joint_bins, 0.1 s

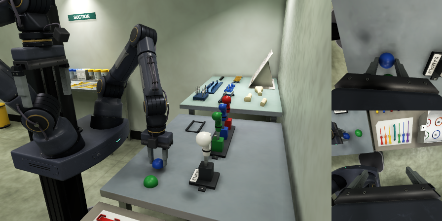R joints -32 -19 -22 101 -27 100 7, 271 -331 1159, 0 0 -100, 0 -100 0, 110. L joints -30 54 3 97 -29 44 -35, 421 -36 834, 0 0 -100, 100 0 0, 45. Torso joints 499. Base. Camera 769 -735 1294, -38 87 -31, 92 39 -4

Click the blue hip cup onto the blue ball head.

128 128 128 128 128 128 128 255 127 121 128 123 129 144 124 83 128 128 128 128
